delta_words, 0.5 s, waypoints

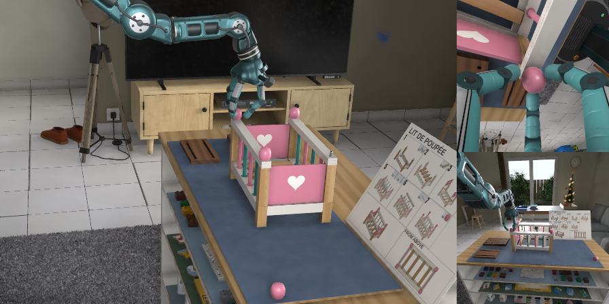R 50 584 1812, -23 97 -2, -97 -23 -8, 36, tips 0 -26 152, 23 13 153, -23 13 153. Base. Camera 795, 1 36 93, 100 -4 0

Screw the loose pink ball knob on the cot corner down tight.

R left 2 down 2 tipaway 0 close 2t500502500i497499500m503499500 B500500500
